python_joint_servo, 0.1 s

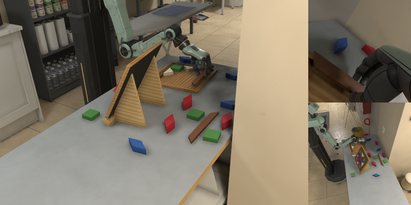R joints 3 8 113 5 -76 -6, 643 8 50, 16 1 -99, 99 6 16, 24, tips 20 32 148, 31 75 150, 9 75 150, -13 51 67. Torso joints 614. Base. Camera 1323 -1398 755, -51 71 -49, 83 56 -5
arm.servo_j([0.052, 0.145, 1.976, 0.083, -1.319, -0.099])
arm.gripper.move(0.024)
arm.move_thumb(0.020, 0.032, 0.148)
arm.move_index(0.031, 0.075, 0.150)
arm.move_middle(0.009, 0.075, 0.150)
arm.move_ring(-0.013, 0.051, 0.067)
torso.move(0.614)
base.move(0.000, 0.000, 0.000)

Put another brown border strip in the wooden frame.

arm.servo_j([0.049, 0.145, 1.972, 0.077, -1.315, -0.112])
arm.gripper.move(0.009)
arm.move_thumb(0.022, 0.048, 0.144)
arm.move_index(0.030, 0.068, 0.148)
arm.move_middle(0.008, 0.067, 0.147)
